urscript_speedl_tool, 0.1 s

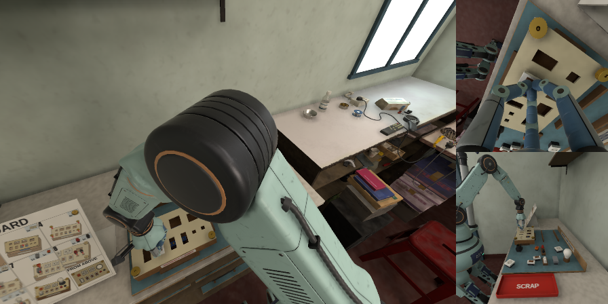R -232 633 206, 0 100 0, -44 0 90, 1, tips 0 -8 147, 7 4 147, -7 4 147. Base. Camera 732, 0 70 71, 100 0 0

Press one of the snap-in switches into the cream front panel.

speedl(in_tool([0.002, -0.006, 0.033, 0.00, 0.00, 0.00]), a=5)
rq_move(255)
set_thumb([0.000, -0.005, -0.016])
set_index([-0.014, -0.018, -0.023])
set_middle([0.014, -0.018, -0.023])
set_base([0.000, 0.000, 0.00])
